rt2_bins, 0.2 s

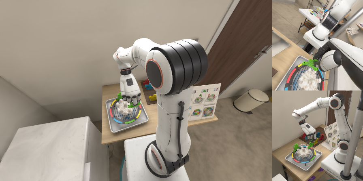R 394 80 1060, -4 -3 -100, -99 -12 5, 2, tips 21 53 176, 34 75 179, 8 77 178, -14 60 79, -31 59 72. Base. Camera 16 143 1634, 62 -12 -77, -18 -98 0

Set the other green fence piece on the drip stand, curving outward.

0 103 153 127 128 128 131 254 128 128 128 128 128 128 128 128 128 128 128 128 128 128 128 128 128 128
